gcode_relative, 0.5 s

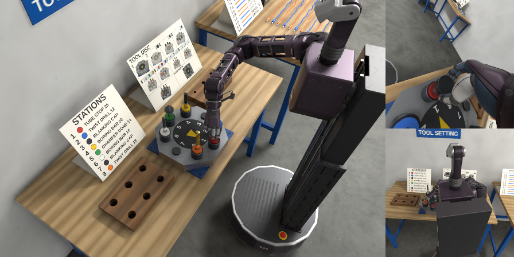R 382 128 938, 1 0 -100, -28 96 0, 40, tips 14 12 105, 21 66 105, 5 64 105, -8 35 48, -18 35 43. Base. Camera 220 920 1997, 19 -58 -79, -95 -32 1

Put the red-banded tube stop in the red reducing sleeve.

G91 G1 X-0.6 Y-0.1 Z21.1 A0.0 B0.0 C0.0 S52.7
M100 (thumb) -2.1 -40.6 8.0
M100 (index) 1.6 25.0 3.2
M100 (middle) 0.2 23.5 4.5
M100 (little) -0.1 -0.5 1.1
